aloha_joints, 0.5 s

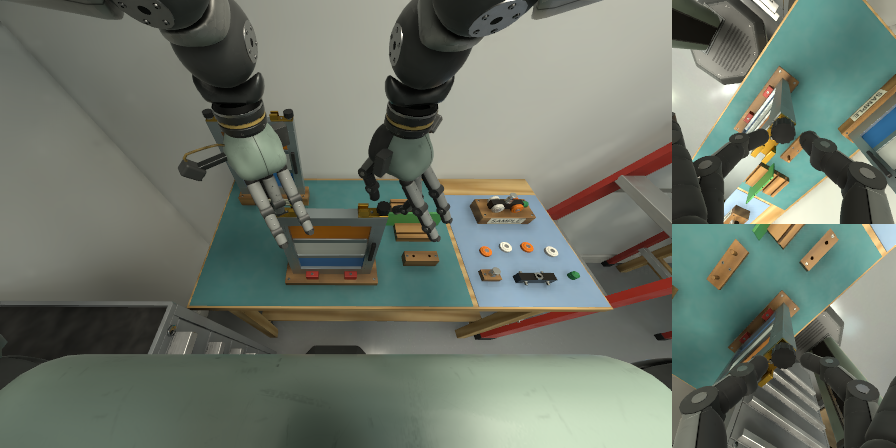R joints 150 23 -121 125 -56 42 -40, 397 -92 336, 0 0 -100, -65 -76 0, 30, tips 0 -24 144, 23 102 129, 0 23 147, -23 103 129. L joints 143 31 -112 125 -69 40 37, 398 118 338, 0 0 -100, 84 55 0, 29, tips 0 24 145, 23 -100 132, 0 -22 146, -23 -101 131. Torso joints 715. Base. Head 0 55. Camera 127 0 648, 57 0 -82, 0 -100 0
[2.487, 0.533, -1.953, 2.189, -1.205, 0.691, 0.644, 0.23, 0.000, 0.024, 0.145, 0.023, -0.100, 0.132, 0.000, -0.022, 0.146, -0.023, -0.101, 0.131, 2.618, 0.409, -2.107, 2.176, -0.970, 0.737, -0.697, 0.24, 0.000, -0.024, 0.144, 0.023, 0.102, 0.129, 0.000, 0.023, 0.147, -0.023, 0.103, 0.129, 0.715, 0.000, 0.000, 0.000, 0.000, 0.958]

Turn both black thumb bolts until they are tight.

[2.469, 0.536, -1.930, 2.184, -1.230, 0.690, 0.924, 0.23, 0.000, 0.024, 0.145, 0.023, -0.103, 0.128, 0.000, -0.023, 0.146, -0.023, -0.103, 0.129, 2.619, 0.407, -2.107, 2.173, -0.971, 0.741, -0.708, 0.24, 0.000, -0.025, 0.144, 0.023, 0.102, 0.130, 0.000, 0.023, 0.147, -0.023, 0.103, 0.129, 0.715, 0.000, 0.000, 0.000, 0.000, 0.957]
